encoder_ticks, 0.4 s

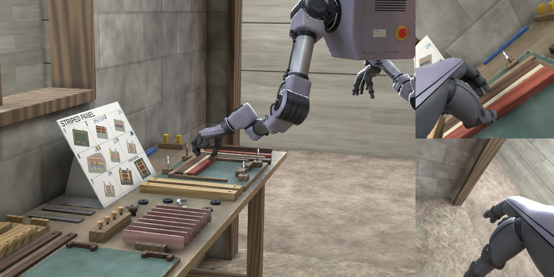R joints 6 20 122 17 -90 10, 480 -339 237, 0 0 -100, 100 0 0, 96, tips 15 -12 123, 26 105 124, 5 106 125, -16 106 122, -40 102 103. L joints -32 24 105 -35 -50 82, 319 475 70, 19 20 -96, -66 -70 -27, 35, tips 15 -22 125, 23 -72 126, 5 -72 125, -11 -40 66, -27 -38 60. Torso joints 582. Base. Camera -1778 1347 597, 90 -38 -20, -39 -92 1
2117,2275,3438,2241,1028,2167,96,15,-12,123,26,105,124,5,106,125,-16,106,122,-40,102,103,1685,2315,3244,1645,1477,2984,35,15,-22,125,23,-72,126,5,-72,125,-11,-40,66,-27,-38,60,582,0,0,2048

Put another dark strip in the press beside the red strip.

2117,2274,3438,2241,1028,2167,96,15,-12,123,26,105,124,5,106,125,-16,106,122,-40,102,103,1794,2239,3276,1832,1525,2580,36,15,-21,125,23,-72,126,5,-71,125,-12,-40,65,-27,-38,59,582,0,0,2048
